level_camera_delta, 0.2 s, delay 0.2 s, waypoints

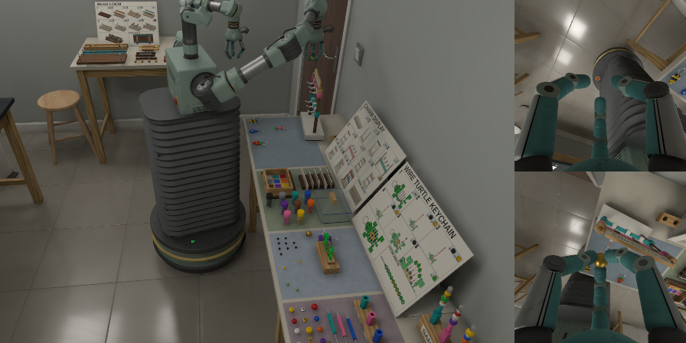R 281 718 1837, 6 99 13, -8 13 -99, 13, tips 0 -13 145, 13 8 146, -14 8 146. L -103 832 2123, 0 100 0, 95 0 -32, 32, tips 0 24 146, 21 -12 147, -21 -12 147. Base. Camera 1867, 2 61 80, 100 -3 0

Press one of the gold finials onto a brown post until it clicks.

R524544522501502499505t500523485i470483476m532483475 L500500499501500500501t500500500i500500500m500500500 B500500500
